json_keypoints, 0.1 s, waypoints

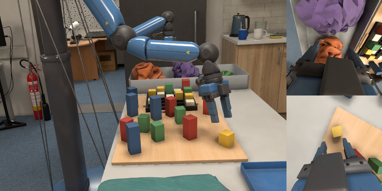R 597 -443 101, 18 -25 -95, -81 -59 0, 55. L 454 282 185, 0 0 -100, 0 -100 0, 94. Base. Camera 382 -1309 480, -6 95 -32, 100 4 -6
{"right": {"points": [574.9, -413.6, 214.8, 626.8, -421.1, 100.5, 566.5, -465.3, 100.5]}, "left": {"points": [453.9, 281.7, 305.0, 453.9, 224.6, 185.1, 453.9, 338.6, 185.0]}, "base": [0.0, 0.0, 0.000]}

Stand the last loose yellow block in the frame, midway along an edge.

{"right": {"points": [578.5, -450.1, 203.3, 633.6, -456.9, 90.5, 576.5, -505.2, 90.3]}, "left": {"points": [454.0, 281.0, 305.1, 454.0, 224.0, 185.1, 454.0, 338.0, 185.1]}, "base": [0.2, -0.4, 0.000]}
